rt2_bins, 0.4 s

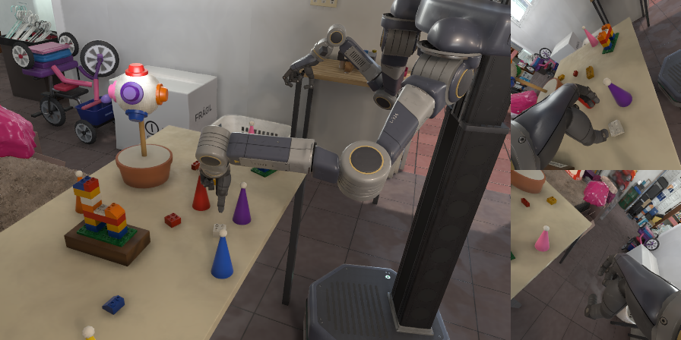R 372 -390 951, 0 0 -100, 98 -18 0, 26, tips 16 19 107, 16 75 108, 6 44 74, -10 40 66, -21 39 60. L 550 256 849, 0 -1 -100, -15 99 -1, 56, tips 15 -12 124, 24 -83 125, 6 -82 125, -10 -40 66, -22 -39 59. Base. Camera 407 1106 1422, 6 -87 -49, -99 -10 5

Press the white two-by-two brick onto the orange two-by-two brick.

0 128 128 128 128 128 128 186 128 128 128 128 128 128 128 128 128 128 128 128 128 128 128 128 138 101 128 128 119 105 128 128 128 128 128 128 128 128 128 128 128 128 128 128 128 128 128 128
